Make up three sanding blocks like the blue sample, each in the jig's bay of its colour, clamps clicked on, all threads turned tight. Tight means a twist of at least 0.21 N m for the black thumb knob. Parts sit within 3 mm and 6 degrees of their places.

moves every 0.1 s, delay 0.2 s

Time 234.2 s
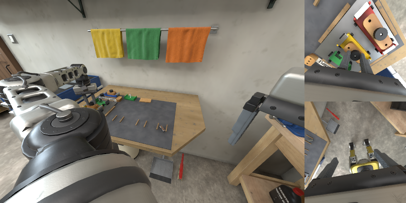C533 R549541265500600500556500417110e594499211 L406593386500600500405500468038e412535315 E556532

L500500500500487500500
L500500500500465500500
L500500500500450500500
L500500501500445500500
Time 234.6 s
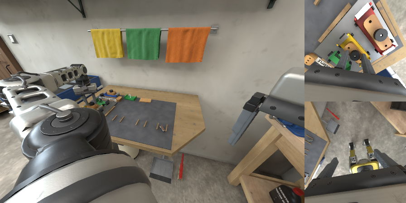C533 R549541265500600500556500417110e594499211 L406593386500600500411500455038e412535315 E556532

L500500501500444500500
L501500500500444500500
L500500500500445500500
L500500500500445500500
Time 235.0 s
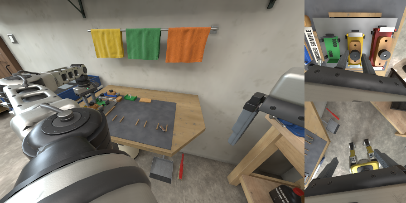C533 R549541265500600500556500417110e594499211 L406593387500600500472500404038e413534315 E556532

L500500500500444500500
L500500500500444500500e500501499
L500500500500444500500
L500499500500445500500
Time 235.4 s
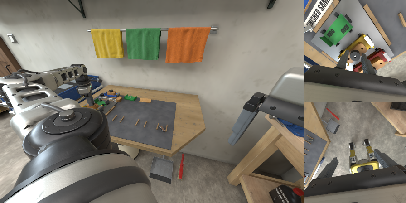C533 R549541265500600500556500417110e594499211 L406593387500600500543500410038e413533315 E556532

L500499500500445500500
L500500499500444500500
L500501500500444500500
L500500500500445500500
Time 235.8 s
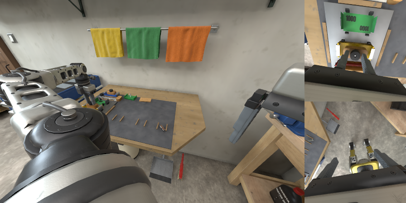C533 R549540265500600500556500417110e594498211 L406592387500600500598500482038e413532315 E556532

L500500500500445500500e499503498
L500500500500444500500
L500501500500444500500
L500500500500445500500
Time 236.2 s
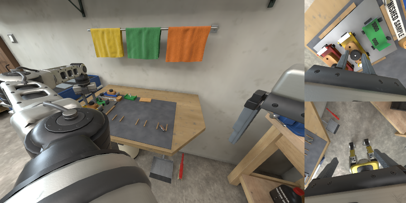C533 R549541265500600500556500417110e594499211 L406593387500600500580500560038e412533315 E556532

L500499500501445500500
L500500500500444500500
L500500500500444500500
L500500500500445500500
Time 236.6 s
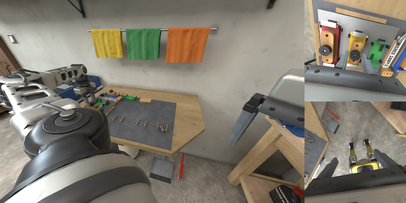C533 R549542265500600500556500417110e594499211 L405593386500600500509500600038e412533315 E556532

L500500500501457500500
L500500500500479500500
L500500500500494500500
hold
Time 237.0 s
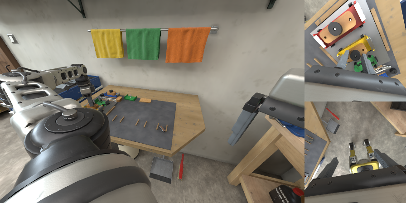C533 R549542265500600500556500417110e594499211 L406593387500600501446499584038e412532315 E556532

hold
L500500500500501500485
hold
hold
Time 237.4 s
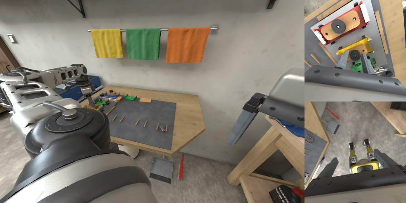C533 R549542265500600500556500417110e594499211 L406593387499600501441499581038e413532315 E556532

hold
L500500500500512500500
L500500500500534500493
L500500500500549500504
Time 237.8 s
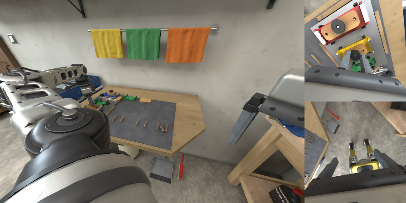C533 R549542265500600500556500417110e594499211 L406593387499600501442499581029e413532315 E556532

L500500500500554500500
L500500500500555500500
L500500500500554500500
L500500500500554500500
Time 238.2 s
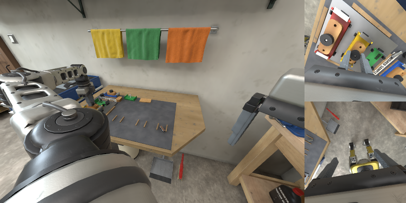C533 R549542265500600500556500417110e594499211 L406594387500600501501499600029e412532315 E556532

L500500500500555500500
L500500500500547500500
L500500500500532500500
L500500499500522500500
